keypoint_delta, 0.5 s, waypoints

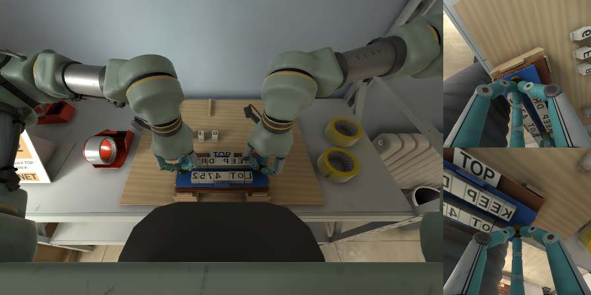R 105 407 235, -1 100 -6, 100 1 -2, 11, tips 0 -13 147, 12 7 146, -12 7 146. L -104 406 236, 0 100 0, -9 0 100, 1, tips 0 9 143, 7 -4 142, -7 -4 142. Base. Head 0 54. Camera 1417, 0 81 58, 100 0 0

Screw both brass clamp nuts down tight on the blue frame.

R496499495532500484486500536t500501499i499500500m501500500 L500501500491499490511499509t500497500i495503499m504502499 B500500500 E503499
